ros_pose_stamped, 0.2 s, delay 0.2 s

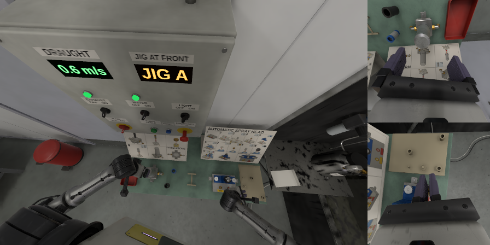R 271 -331 99, 34 -64 -69, -89 -46 0, 8. L 196 265 246, 0 0 -100, 0 100 0, 94. Base. Camera 219 20 939, 41 14 -90, 32 -95 0
right_pose: {position: {x: 0.2707, y: -0.3306, z: 0.0986}, orientation: {x: 0.786, y: -0.477, z: 0.337, w: 0.202}}
right_gripper: {position: 0.0079}
left_pose: {position: {x: 0.1958, y: 0.2646, z: 0.2455}, orientation: {x: -0.001, y: 1.000, z: -0.001, w: 0.000}}
left_gripper: {position: 0.0940}
base: {forward: 0.0000, left: 0.0000, turn_left: 0.000}

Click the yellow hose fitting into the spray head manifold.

right_pose: {position: {x: 0.2654, y: -0.2620, z: 0.1060}, orientation: {x: 0.779, y: -0.158, z: 0.595, w: 0.114}}
right_gripper: {position: 0.0005}
left_pose: {position: {x: 0.1957, y: 0.2643, z: 0.2454}, orientation: {x: -0.001, y: 1.000, z: -0.001, w: 0.000}}
